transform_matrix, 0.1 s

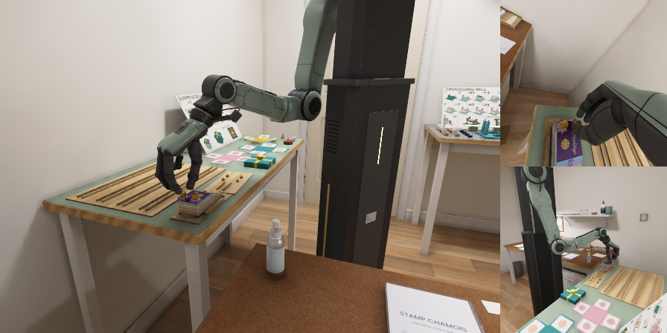R -31 542 84, 1 0 -100, -10 99 0, 16, tips 19 39 149, 31 74 150, 8 74 149, -14 48 80. Base. Camera -705 721 342, 84 -46 -30, -49 -87 -1
matrix: -0.994 -0.104 0.010 -0.031 -0.104 0.995 0.003 0.542 -0.010 0.002 -1.000 0.084; gripper: 0.016; thumb: 0.019 0.039 0.149; index: 0.031 0.074 0.150; middle: 0.008 0.074 0.149; ring: -0.014 0.048 0.080
base: 0.000 0.000 0.000

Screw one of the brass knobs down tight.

matrix: -0.937 -0.350 0.001 -0.030 -0.350 0.937 0.000 0.542 -0.001 0.000 -1.000 0.084; thumb: 0.019 0.038 0.148; middle: 0.008 0.075 0.150; ring: -0.014 0.048 0.079
